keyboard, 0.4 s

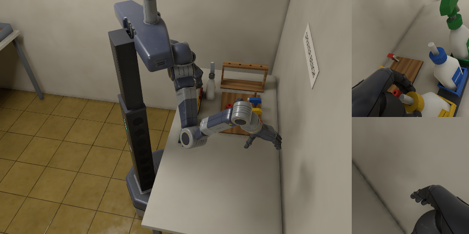R 320 919 755, 0 100 0, 99 0 14, 96, tips 15 -12 123, 21 106 124, 4 106 125, -13 107 122, -28 104 102. L 82 1129 1403, 0 100 0, -71 -1 71, 34, tips 15 -22 124, 23 -71 125, 7 -72 125, -10 -43 56, -22 -42 51. Base. Camera 1331, -2 71 71, 100 3 0

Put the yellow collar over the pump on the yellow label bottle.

L> r2 w3 e6 z12 thumb 0 5 0 index 1 -6 0 middle 0 -6 0 ring 0 0 3 little -1 1 3
